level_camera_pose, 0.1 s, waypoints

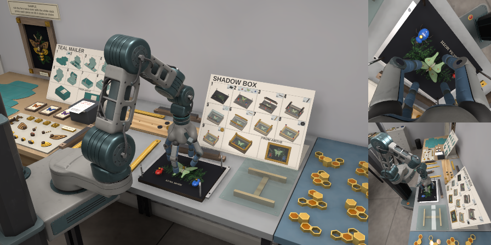R -33 780 1132, 0 100 0, -88 0 48, 74, tips 0 -37 158, 54 0 164, 0 56 164, -54 0 164. Base. Camera 846, -2 48 88, 100 4 0
R492695533500600500412500548074t500500500i500500500m500500500r500500500 B500500500

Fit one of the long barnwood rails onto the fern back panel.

R492694533500600500412500548074t500502500i507500497m500507496r493500497
